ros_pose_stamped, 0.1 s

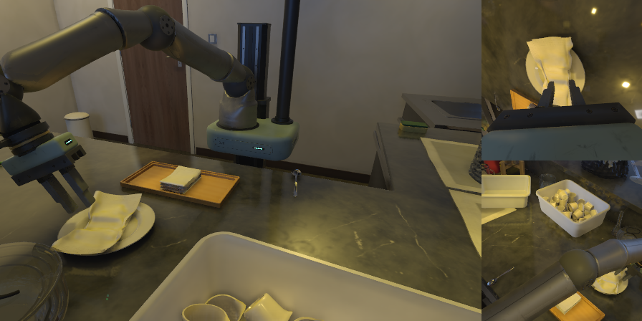R 686 -74 63, -14 37 -92, 32 -86 -39, 29. Camera 987 349 346, -86 -30 -41, -34 94 2
pose: {position: {x: 0.6857, y: -0.0743, z: 0.0627}, orientation: {x: -0.964, y: -0.174, z: 0.038, w: 0.198}}
gripper: {position: 0.0286}

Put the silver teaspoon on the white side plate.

pose: {position: {x: 0.6597, y: -0.0473, z: 0.0879}, orientation: {x: -0.971, y: -0.162, z: 0.030, w: 0.173}}
gripper: {position: 0.0316}
